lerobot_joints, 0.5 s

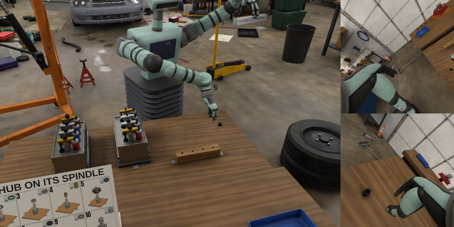R joints 99 24 -99 80 -147 82 -100, 583 2 69, -1 -1 -100, 97 -24 0, 16, tips 13 19 104, 13 59 105, 6 37 62. L joints 128 88 -66 92 142 -124 79, 458 318 536, 0 0 -100, -100 0 0, 81, tips 13 10 103, 18 -89 104, 3 -90 105. Torso joints 216. Base. Camera 1423 -842 834, -70 48 -53, 57 82 -1
{"right_j1.pos": 99.2, "right_j2.pos": 24.5, "right_j3.pos": -98.8, "right_j4.pos": 79.9, "right_j5.pos": -146.5, "right_j6.pos": 81.8, "right_j7.pos": -99.9, "right_grip.pos": 20, "right_thumb_x.pos": 12.6, "right_thumb_y.pos": 19.4, "right_thumb_z.pos": 104.2, "right_index_x.pos": 12.9, "right_index_y.pos": 58.6, "right_index_z.pos": 105.1, "right_middle_x.pos": 5.6, "right_middle_y.pos": 37.0, "right_middle_z.pos": 62.3, "left_j1.pos": 127.6, "left_j2.pos": 87.8, "left_j3.pos": -66.3, "left_j4.pos": 92.3, "left_j5.pos": 141.7, "left_j6.pos": -124.3, "left_j7.pos": 78.9, "left_grip.pos": 100, "left_thumb_x.pos": 12.7, "left_thumb_y.pos": 10.3, "left_thumb_z.pos": 103.3, "left_index_x.pos": 17.8, "left_index_y.pos": -89.0, "left_index_z.pos": 104.3, "left_middle_x.pos": 3.5, "left_middle_y.pos": -89.5, "left_middle_z.pos": 105.2, "t1.pos": 216.3, "forward.pos": 0.0, "left.pos": 0.0, "turn_left.pos": 0.0}

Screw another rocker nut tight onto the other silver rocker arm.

{"right_j1.pos": 96.4, "right_j2.pos": 14.5, "right_j3.pos": -97.8, "right_j4.pos": 66.4, "right_j5.pos": -144.9, "right_j6.pos": 72.7, "right_j7.pos": -107.0, "right_grip.pos": 19, "right_thumb_x.pos": 12.8, "right_thumb_y.pos": 19.2, "right_thumb_z.pos": 104.2, "right_index_x.pos": 12.9, "right_index_y.pos": 58.7, "right_index_z.pos": 105.1, "right_middle_x.pos": 5.6, "right_middle_y.pos": 37.0, "right_middle_z.pos": 62.5, "left_j1.pos": 127.7, "left_j2.pos": 87.8, "left_j3.pos": -66.4, "left_j4.pos": 92.3, "left_j5.pos": 141.8, "left_j6.pos": -124.4, "left_j7.pos": 79.0, "left_grip.pos": 100, "left_thumb_x.pos": 12.7, "left_thumb_y.pos": 10.3, "left_thumb_z.pos": 103.3, "left_index_x.pos": 17.8, "left_index_y.pos": -89.0, "left_index_z.pos": 104.3, "left_middle_x.pos": 3.5, "left_middle_y.pos": -89.5, "left_middle_z.pos": 105.2, "t1.pos": 216.3, "forward.pos": -0.1, "left.pos": -0.1, "turn_left.pos": 0.0}
